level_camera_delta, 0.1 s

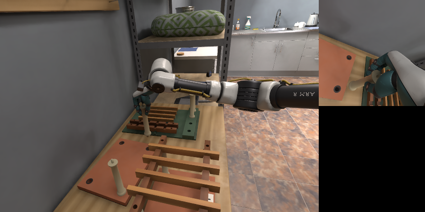R -103 377 658, 0 100 1, -83 0 56, 14, tips 15 30 124, 24 57 125, 6 61 125, -10 43 56, -22 42 51. Base. Camera 583, -4 47 88, 100 9 0

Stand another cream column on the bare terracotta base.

R500500501500500500487t501514496i499494497m500492497r500500500l501499501 B500489568
